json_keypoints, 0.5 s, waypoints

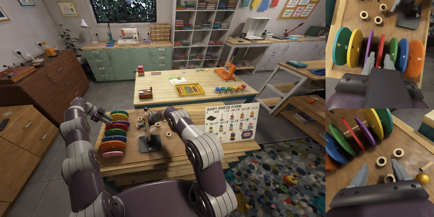R 598 74 90, 33 68 -66, 90 -44 -1, 66. L 594 303 157, 0 -54 -84, -100 0 0, 30. Base. Camera 26 -10 782, 71 -11 -69, -14 -99 0
{"right": {"points": [558.9, -7.9, 168.2, 559.6, 92.8, 90.1, 636.6, 54.7, 88.9]}, "left": {"points": [594.4, 368.2, 257.5, 569.1, 303.2, 156.7, 618.9, 303.3, 156.5]}, "base": [0.0, 0.0, 0.000]}

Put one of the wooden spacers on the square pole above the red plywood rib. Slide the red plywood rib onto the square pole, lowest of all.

{"right": {"points": [565.4, 14.0, 160.4, 573.7, 113.7, 81.4, 648.1, 70.6, 81.6]}, "left": {"points": [592.8, 367.6, 257.7, 568.4, 302.5, 156.9, 618.1, 302.8, 156.9]}, "base": [0.2, 0.0, -0.001]}
